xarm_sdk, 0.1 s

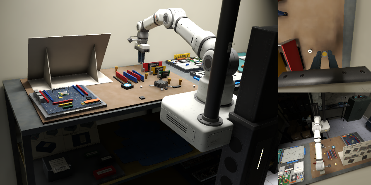R 800 -83 905, 1 0 -100, 100 2 1, 19. Base. Camera -696 832 1430, 78 -48 -39, -50 -86 6
arm.set_servo_cartesian([800.4, -83.5, 904.9, 179.7, 0.0, 91.0])
arm.set_gripper_position(145)
base.move(0.0, 0.0, 0.0)

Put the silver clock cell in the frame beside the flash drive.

arm.set_servo_cartesian([774.9, -56.1, 914.6, 179.8, 0.0, 91.0])
arm.set_gripper_position(121)
